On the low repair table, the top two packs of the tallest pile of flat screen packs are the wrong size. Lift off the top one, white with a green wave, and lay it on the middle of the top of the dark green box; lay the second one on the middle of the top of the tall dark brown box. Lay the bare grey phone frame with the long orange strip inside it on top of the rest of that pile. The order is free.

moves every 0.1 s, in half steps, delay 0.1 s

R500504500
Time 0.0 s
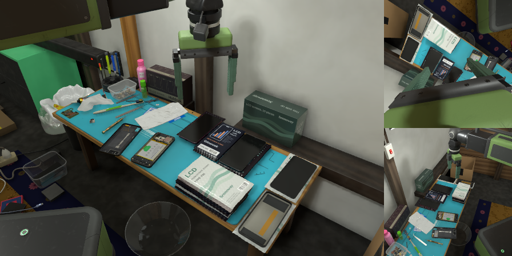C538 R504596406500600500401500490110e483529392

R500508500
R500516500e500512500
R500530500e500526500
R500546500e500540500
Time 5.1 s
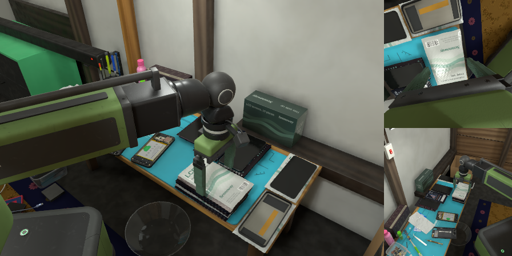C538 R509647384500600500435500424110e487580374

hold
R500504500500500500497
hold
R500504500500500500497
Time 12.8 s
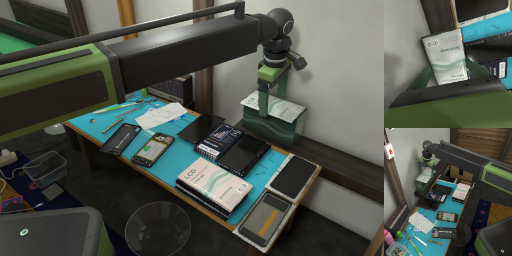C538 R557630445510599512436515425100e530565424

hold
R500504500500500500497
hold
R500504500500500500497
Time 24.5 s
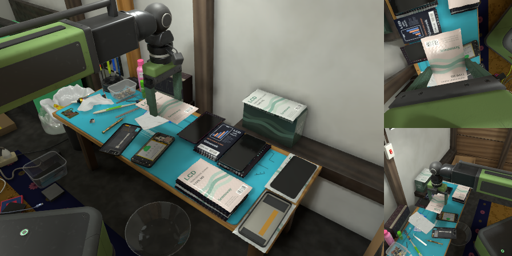C538 R474627444500600500438500422098e459560423

R451504637500498502500
R460504638
R466504639502496502500
R476504641502496500500
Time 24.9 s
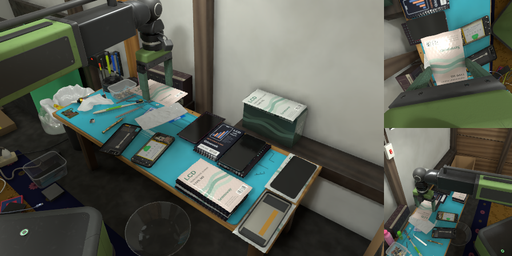C538 R466627467500600499439499421098e453560444

R486504642502496500500
R500504643502496500500
R514504639
R527504628502496500500
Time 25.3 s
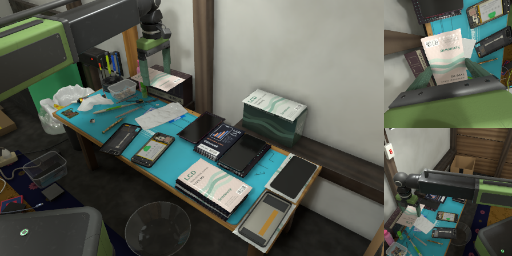C538 R464627490500600499441499420098e452560466

R538504611
R537504583
R531504558502498500500
R521504532
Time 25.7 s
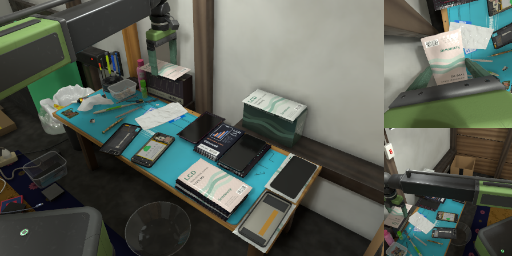C538 R470627507500600500442500419098e458560484

hold
hold
hold
hold
R500508500
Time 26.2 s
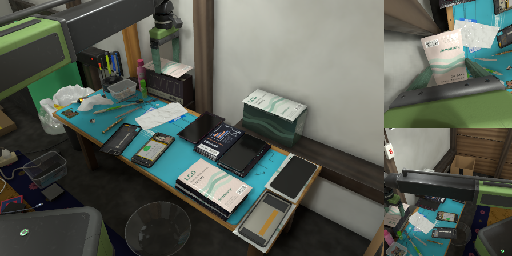C538 R472627510500600500442500418098e460560488

R500520500e500516502
R500532500e500530502
R500538500e500534502
R500530500e500526502
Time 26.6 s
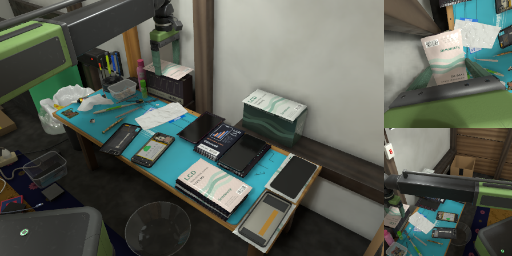C538 R472630510500600500442500418098e460562488

hold
hold
hold
hold
R500504500500500500507
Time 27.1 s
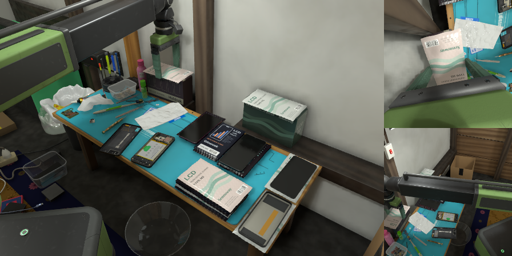C538 R472632510500600500442500418098e460566488

hold
hold
hold
hold
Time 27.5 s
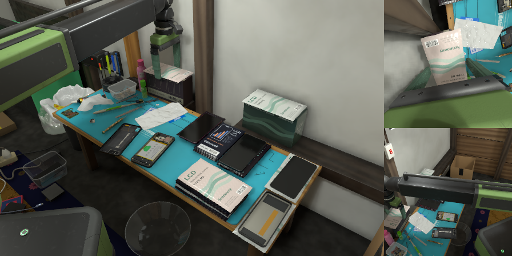C538 R472632510500600500442500418105e460566488

hold
R500500500
R500490500e500488500
R500478500e500474500
R500472500e500468500
R500478500e500476500
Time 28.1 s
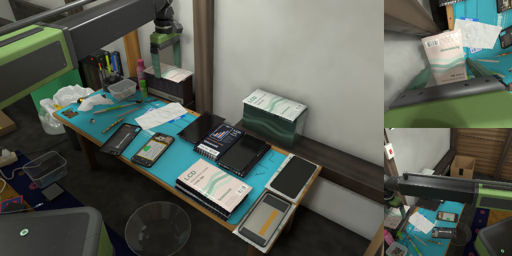C538 R472630510500600500442500418105e460564488

hold
hold
hold
R490504481500518500500
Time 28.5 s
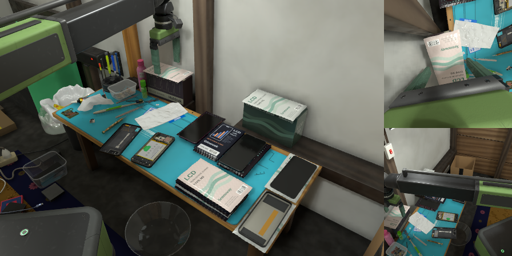C538 R472627510500600500442500418105e460561488

R482504457500536500500
R479504419500556500500
R487504391500568500497
R503504369500570500500
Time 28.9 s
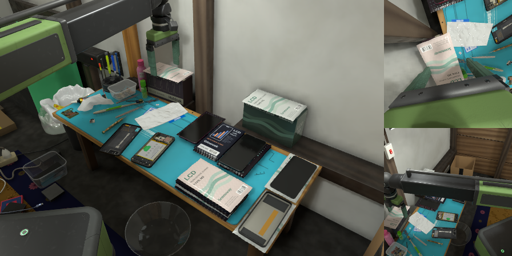C538 R470627504500600500430500429105e458561482

R518504360498568500500
R532504357498562500497
R542504358498556500500
R550504359498552500497
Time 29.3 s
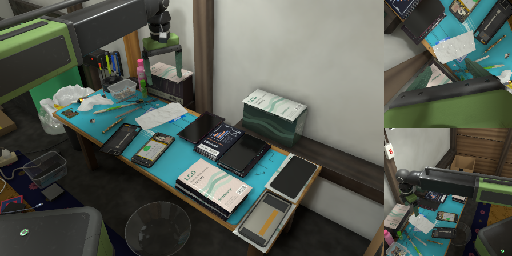C538 R471627482500600501408500461099e458561461

R556504361498548500500
R560504362498544500497
R565504364498540500500
R567504366498538500497
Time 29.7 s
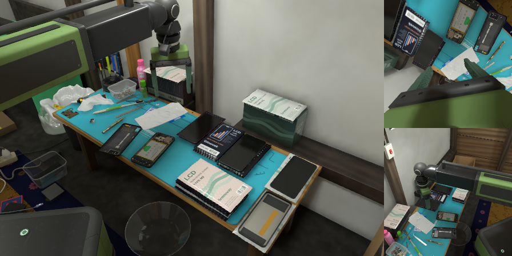C538 R480627459500600500401500489093e465561439

R569504368500536500500
R571504367500536500497
R573504369498534500500
R575504369498532500500
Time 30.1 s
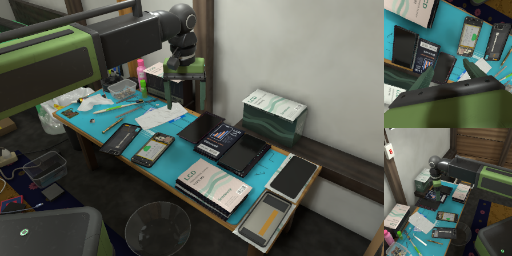C538 R492627437500600501401500510087e474561419

R575504371498530498500
R577504371498530498500
R577504373498530498500
R579504373498528500497
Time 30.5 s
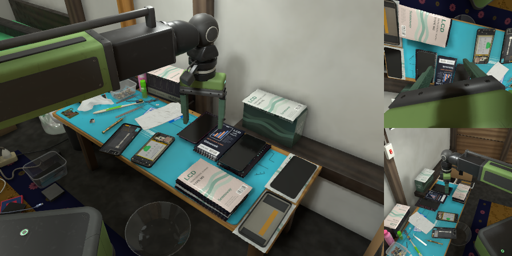C538 R504627416500600501404500528087e484561401

R579504373498528500500
R581504373498526500500
R582504375500526498500
R584504374500526498500
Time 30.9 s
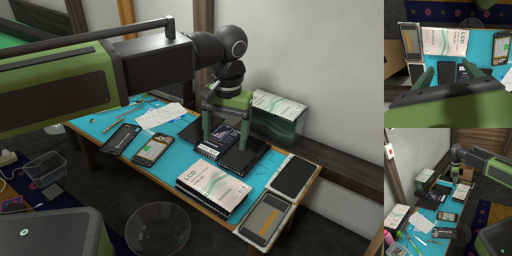C538 R517627395499600500410499543084e495561383

R582504377498526498500
R576504385498522500500
R570504398498520500500
R553504419498514500500
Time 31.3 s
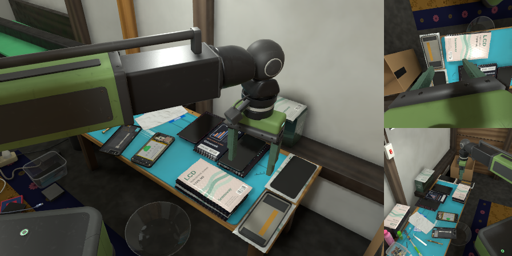C538 R531627374500600500417499556084e507561367

R539504442498510498500
R523504466500506498500
R513504483500504498500
hold
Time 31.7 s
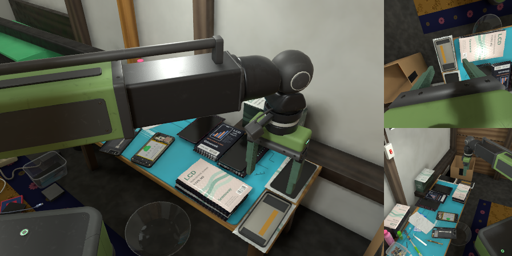C538 R538627363500600500421500561084e514561357

hold
hold
R500504500
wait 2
R500508500
R500518500e502514500
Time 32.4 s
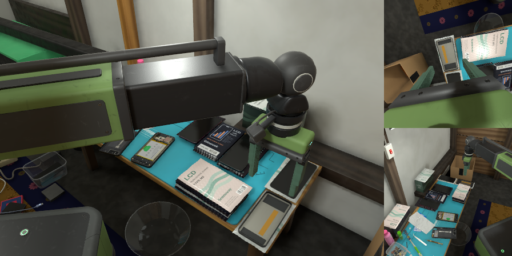C538 R539627362500600500422500562084e515561357

R500534500e502530500
R500550500e502544500
R500566500e502554500
R500574500e502558500
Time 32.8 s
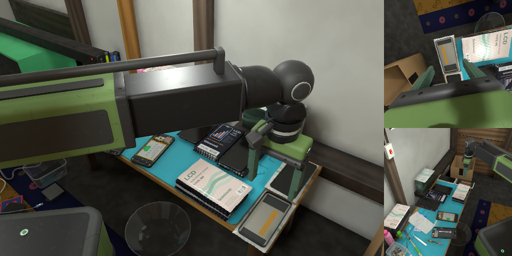C538 R539632362500600500422500562084e515564357

R500576500e502558500
R500576500e502558502
R500576500e502558502
R500574500e502558502
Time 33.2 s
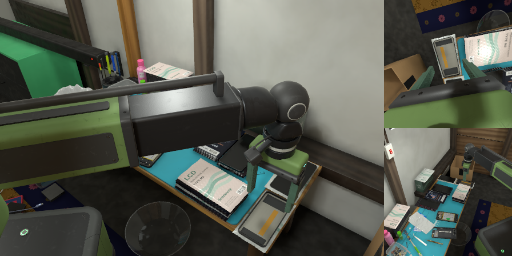C538 R539642362500600500422500562084e515574357

R500576500e502558502
R500574500e502558502
R500570500e502558500
R500560500e502556500
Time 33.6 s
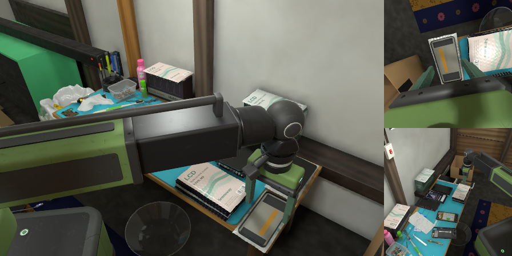C538 R539652362500600500422500562084e515584357

R500542500e502538502
hold
hold
hold
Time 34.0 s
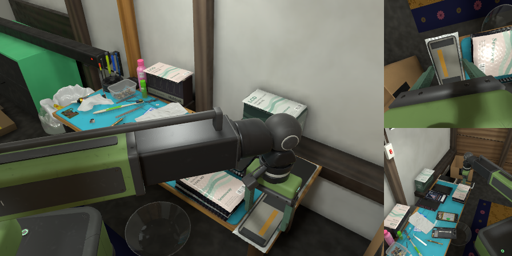C538 R539658362500600500422500562084e515592357

R500504500500500500497
hold
R500504500500500500497
hold
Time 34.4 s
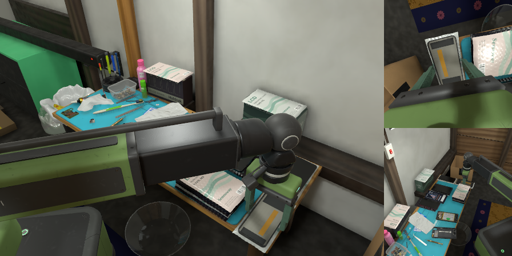C538 R539658362500600500422500562078e515592357

R500504500500500500497
hold
R500504500500500500497
hold
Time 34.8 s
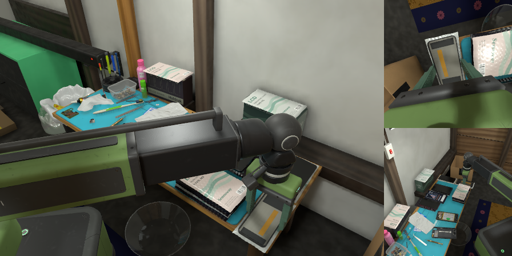C538 R539658362500600500422500562073e515592357

R500504500500500500497
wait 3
R500502502
R500492502e502488502
R500476500e502472502
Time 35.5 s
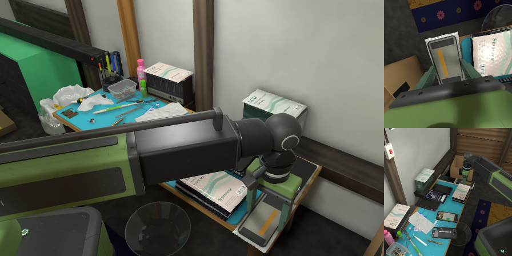C538 R539658362500600500422500562073e515592357

R500456500e502458500
R500444500e502446500
R500442500e502442500
R500450500e502446500
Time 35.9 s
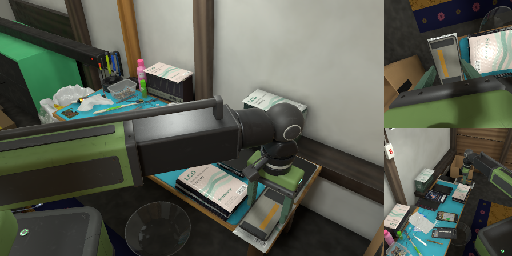C538 R539651362500600500422500562073e515586357

R500468500e502464500
R500486500
hold
hold
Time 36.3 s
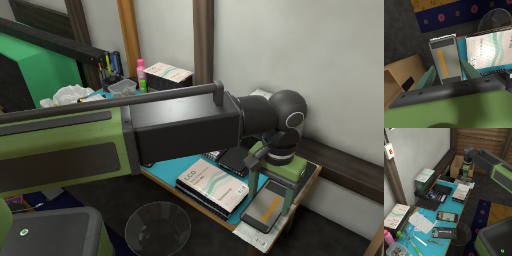C538 R539645362500600500422500562073e515579357

R489504509500484500500
R475504518500466500500
R462502527500446500500
R453502532500432500500
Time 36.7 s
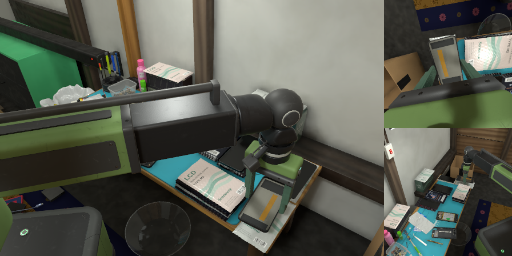C538 R537645364500600500415500553073e513579358

R447504537500424500500
R445504539500422500500
R445504539500422500500
R443504541500422502500
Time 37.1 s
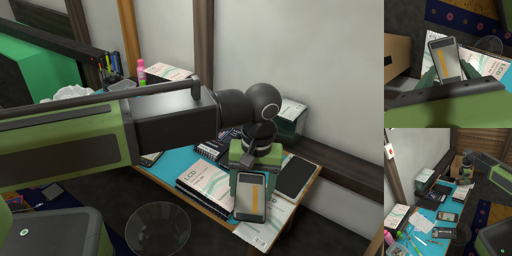C538 R528645370500600500401500513073e505579362

R443504539500420502500
R445504539500420500500
R445504539500420500500
R445504539500422500500
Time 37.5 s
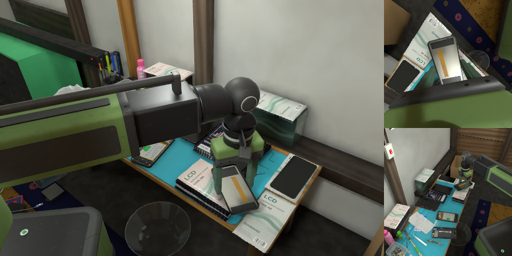C538 R519645376500600500405500468073e497579367

R449502536500428500500
R455502532500436500500
R464504525500450500500
R475504518500464502500
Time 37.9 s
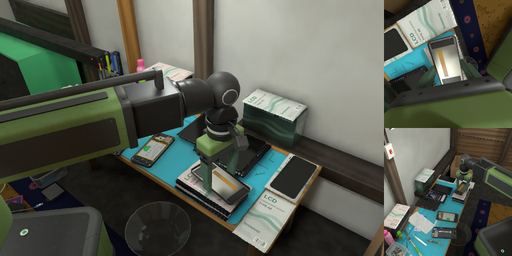C538 R511645382500600500425500433073e488579372

R485504511500478502500
hold
hold
hold
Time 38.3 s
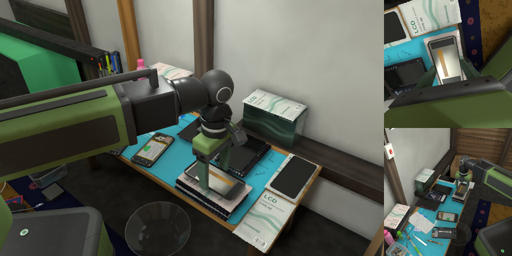C538 R508645384500600500435500424073e486579374

hold
R500508500
R500516500e498514498
R500526500e498522498
R500526500e498524498
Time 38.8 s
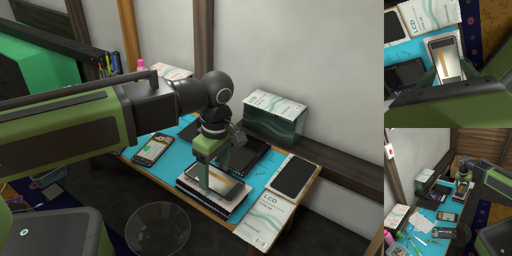C538 R508646384500600500435500424073e486579374

hold
R500510500
hold
hold
R500504500500500500537
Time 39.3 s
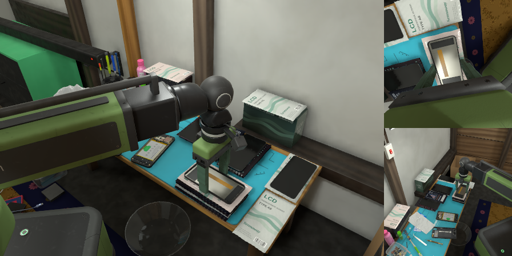C538 R508649384500600500435500424073e486582374

hold
hold
hold
hold
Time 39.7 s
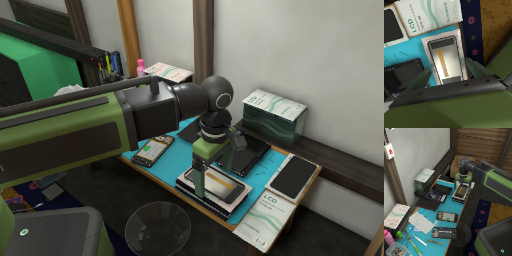C538 R508649384500600500434500424109e486582374

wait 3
R500502500
R500492500e500488500
R500476500e500472500
R500456500e500458500
R500440500e500446500
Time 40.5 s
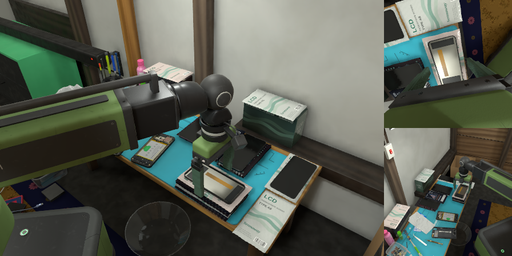C538 R508647384500600500435500424110e486581374

R500434500e500442500
R500432500e500442500
R500432500e500442500
R500432500e500442500
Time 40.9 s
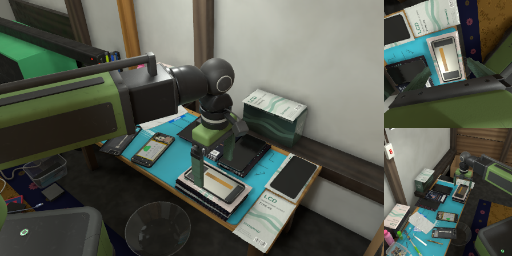C538 R508638384500600500435500424110e486571374

R500440500e500442500
R500452500e498448500
hold
hold
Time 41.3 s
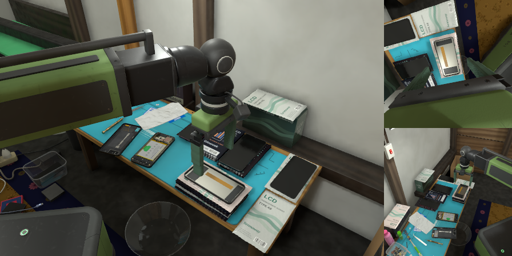C538 R508628384500600500435500424110e486561374

hold
hold
hold
hold
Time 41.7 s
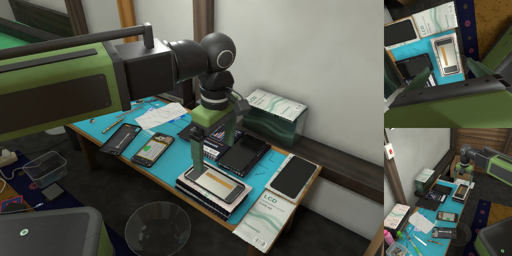C538 R508626384500600500434500424110e486560374

hold
hold
hold
hold
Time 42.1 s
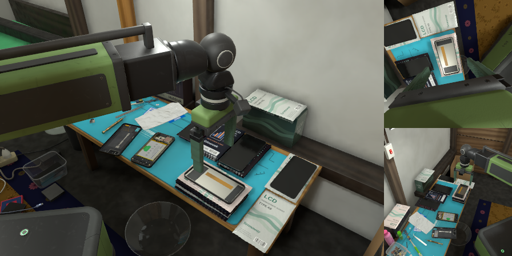C538 R508626384500600500435500424110e486560374

hold
hold
hold
hold
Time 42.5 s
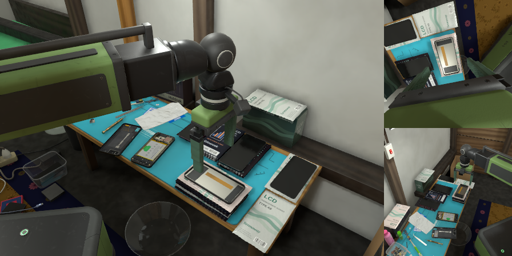C538 R508626384500600500435500424110e486560374

done
